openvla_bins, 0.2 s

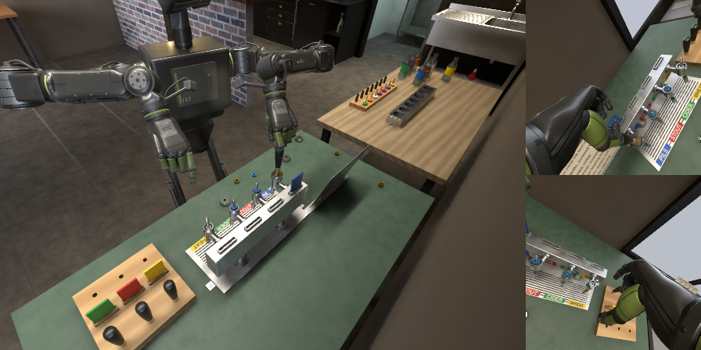R -202 -15 678, -2 72 69, 58 57 -58, 52, tips 15 0 125, 15 91 125, 6 43 74, -9 40 66, -22 39 59. L 35 -85 787, -4 74 67, -32 -65 69, 15, tips 17 -26 106, 18 -68 108, 7 -43 74, -10 -41 66, -21 -39 59. Base. Camera 1590, 3 -73 -69

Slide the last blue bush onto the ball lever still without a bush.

138 127 155 128 126 126 103 128 133 122 128 121 119 128 128 128 128 128 128 128 128 128 142 110 131 130 119 120 39 128 128 128 128 128 128 128 128 128 128 128 128 128 128 128 128 128 128
